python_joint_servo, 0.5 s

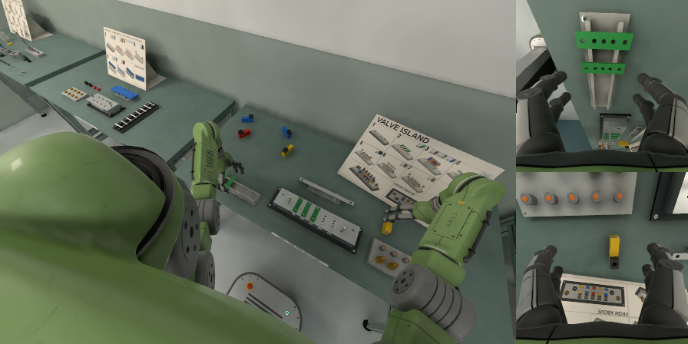R joints 12 7 64 30 135 127 33, 567 -302 101, 0 0 -100, 0 100 0, 126, tips 18 -74 147, 18 74 147, -18 74 147, -18 -74 147. L joints 36 -13 65 47 138 144 -89, 419 372 52, -2 -31 -95, 100 0 -2, 102, tips 18 59 146, 18 -59 146, -18 -58 147, -18 60 146. Torso joints 780. Base. Camera 95 37 765, 49 30 -82, 52 -86 0
right.servo_j([0.213, 0.114, 1.124, 0.532, 2.357, 2.212, 0.574])
right.gripper.move(0.126)
right.move_thumb(0.018, -0.074, 0.147)
right.move_index(0.018, 0.074, 0.147)
right.move_middle(-0.018, 0.074, 0.147)
right.move_ring(-0.018, -0.074, 0.147)
left.servo_j([0.635, -0.222, 1.138, 0.818, 2.411, 2.506, -1.557])
left.gripper.move(0.102)
left.move_thumb(0.018, 0.059, 0.146)
left.move_index(0.018, -0.059, 0.146)
left.move_middle(-0.018, -0.058, 0.147)
left.move_ring(-0.018, 0.060, 0.146)
torso.move(0.780)
base.move(0.000, 0.000, 0.000)

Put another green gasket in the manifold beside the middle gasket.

left.servo_j([0.634, -0.198, 1.052, 0.839, 2.468, 2.426, -1.506])
left.gripper.move(0.073)
left.move_thumb(0.018, 0.046, 0.146)
left.move_index(0.018, -0.044, 0.146)
left.move_middle(-0.018, -0.040, 0.147)
left.move_ring(-0.018, 0.044, 0.146)
